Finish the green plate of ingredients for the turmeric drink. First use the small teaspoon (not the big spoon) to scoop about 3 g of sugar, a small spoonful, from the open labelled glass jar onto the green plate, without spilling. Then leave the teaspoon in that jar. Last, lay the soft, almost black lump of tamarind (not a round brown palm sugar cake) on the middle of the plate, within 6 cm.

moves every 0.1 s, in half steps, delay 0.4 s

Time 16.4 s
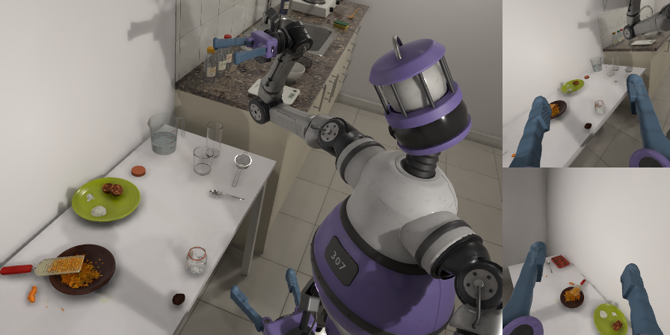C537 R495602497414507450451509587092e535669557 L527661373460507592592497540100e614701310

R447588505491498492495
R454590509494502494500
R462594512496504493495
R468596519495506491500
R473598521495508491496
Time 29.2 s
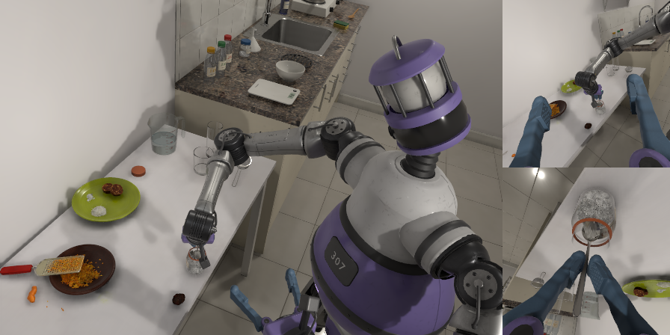C537 R490740464497585553400500493005e509683514 L527661373460507592592497540100e614701310

R501504489463500497500
R500500494463500497500
R500496500465500497500
R501496508465500497500e532492565
R500494513463500497500e540492569
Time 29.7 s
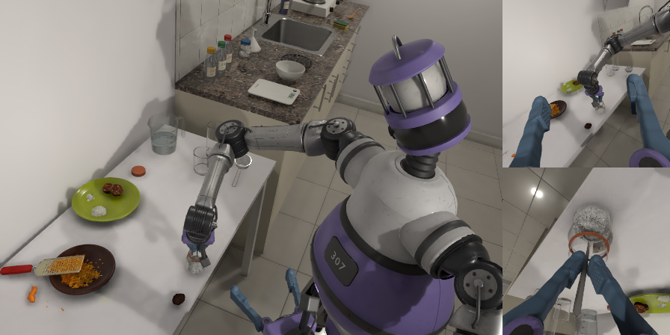C537 R491744462498593536400500493005e509679518 L527661373460507592592497540100e614702310

R499492515463500497500
R497492518463500497500
R497492518463500497500
R499492517465500497500
R500492519468500498500
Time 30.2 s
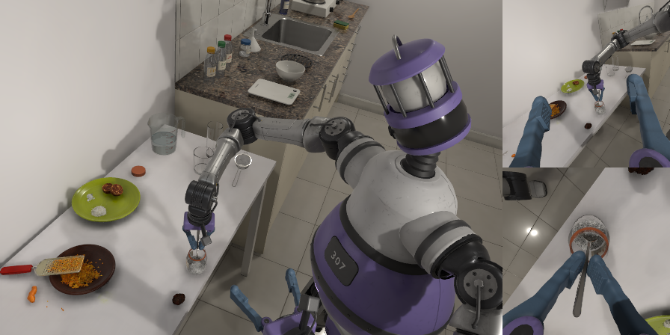C537 R491743464500600502400500493005e517677535 L527661374460507592592497540100e614701310

R498490520468500498500
R499490521470500497500
R497488522472500499500
R498488520470500499500
R499488517468500498500
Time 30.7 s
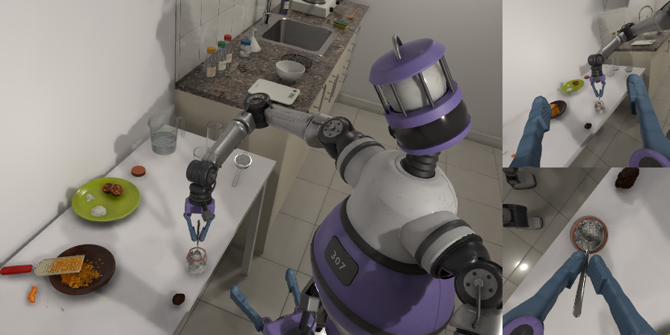C537 R490741469503595469400500493005e529670551 L527661373460507592592497540100e614701310

R498490513467500496500
R499494509465500497500
R501498508465500497500
R501500508466500499500
R500500506472500499500
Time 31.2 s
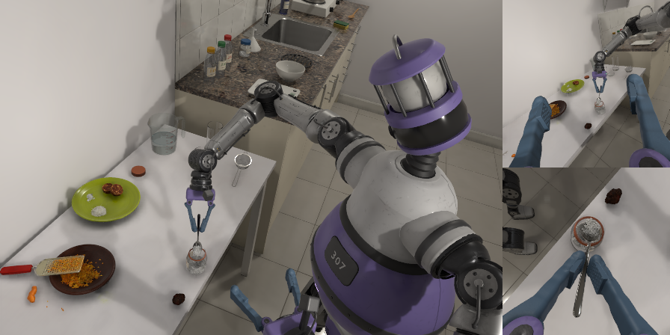C537 R490738474504581442400500493005e537663560 L527661373460507592592497540100e614701310

R499500504480500498500
R499498503489500499500
hold
hold
hold
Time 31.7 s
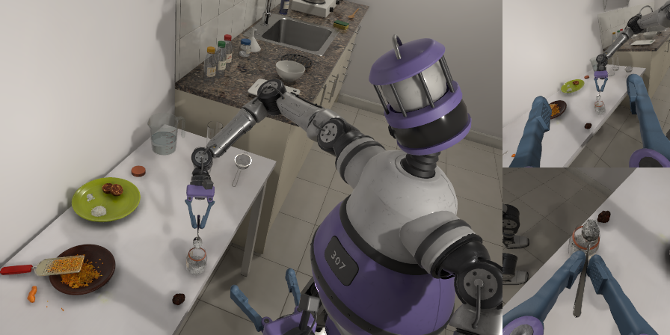C537 R490737476506561421400500493005e541662562 L527661374460507592592497540100e614701310

hold
hold
hold
hold
R492502507500504500500
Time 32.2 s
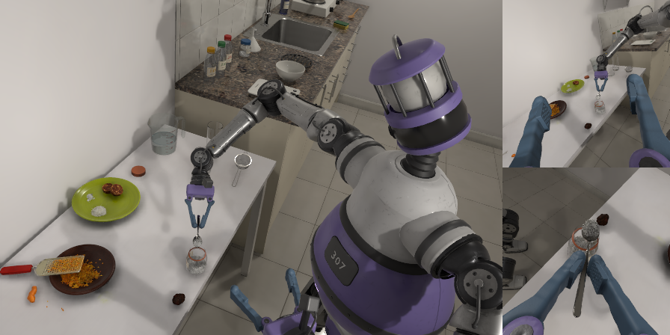C537 R489737477506558419400500493005e541663562 L527661373460507592592497540100e614701310

R482502516500508500500
R468502531500516500500
R456504544500522500500
R444506554500528500500
R436506561501532502500
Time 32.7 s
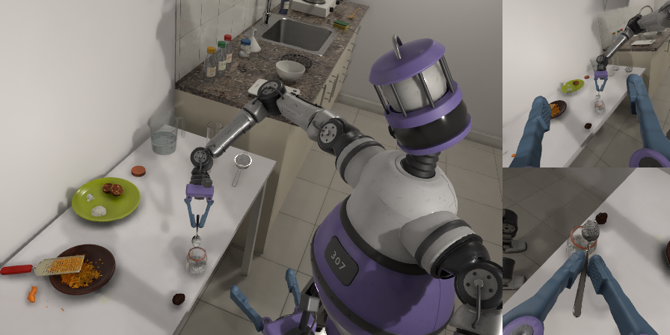C537 R488737478504558419400500495005e541663562 L527661373460507592592497540100e614701310

R433506564501532502500
R433508564500534500500
R433508564500534500500
R433506566500534500500
R433506566502534499500
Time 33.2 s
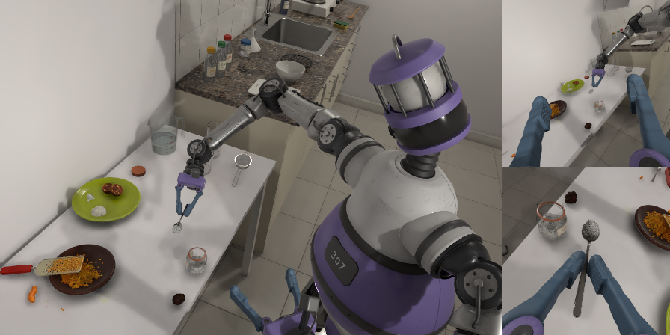C537 R474739492484558420402500519005e542661563 L527661373460507592592497540100e614701310

R433506566503534501500
R433506564501532502500
R435508564500532500500
R440512560502530499500
R445518556506524498500
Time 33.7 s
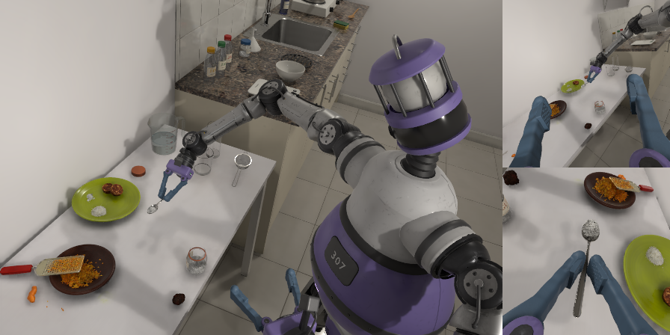C537 R455741510460559430413500550005e542662563 L527661374460507592592497540100e614701310

R451526550509516495500
R457532542510510491500e464526468
R466534532510506491500
R473530526508502493500
R483524518506500494500
